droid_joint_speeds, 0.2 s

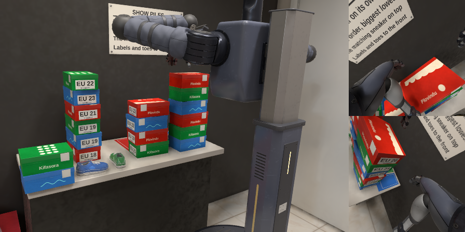R joints 76 82 -65 136 77 -67 22, 424 -267 365, 6 -11 -99, 85 53 0, 96, tips 15 -25 116, 21 118 116, 4 120 117, -12 119 113, -27 112 96. L joints 102 27 -81 121 70 -91 89, 454 6 428, -1 -8 -100, -99 10 0, 96, tips 15 25 116, 21 -119 116, 4 -119 117, -13 -120 114, -28 -115 94. Torso joints 655. Base. Camera -664 855 508, 79 -57 -23, -58 -81 4

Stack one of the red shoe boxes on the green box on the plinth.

[0.01, -0.03, 0.00, 0.00, -0.01, -0.02, 0.02, 0.00, 0.000, 0.000, 0.000, 0.000, 0.000, 0.000, 0.000, 0.000, 0.000, 0.000, 0.000, 0.000, 0.000, 0.000, 0.000, 0.11, -0.73, -0.11, -0.43, 0.16, -0.44, 0.42, 0.00, 0.000, 0.000, 0.000, 0.000, 0.000, 0.000, 0.000, 0.000, 0.000, 0.000, 0.000, 0.000, 0.000, 0.000, 0.000, 0.001, 0.000, 0.000, 0.00]
